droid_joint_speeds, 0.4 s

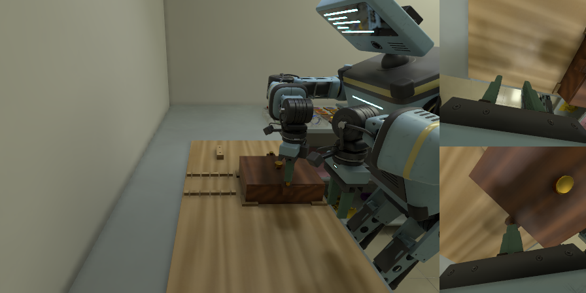R joints 114 -4 -91 86 91 -88 -59, 415 111 114, 0 1 -100, -53 -85 -1, 0. L joints 113 71 -83 134 94 -95 62, 356 299 141, 0 0 -100, -1 -100 0, 45. Torso joints 436. Base. Camera 663 809 511, -5 -92 -39, -100 5 2

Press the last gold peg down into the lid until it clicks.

[-0.05, 0.00, -0.04, -0.01, -0.05, 0.04, -0.01, 1.00, 0.00, 0.00, 0.00, -0.01, 0.00, 0.00, 0.00, 0.59, -0.001, 0.000, 0.000, 0.000]
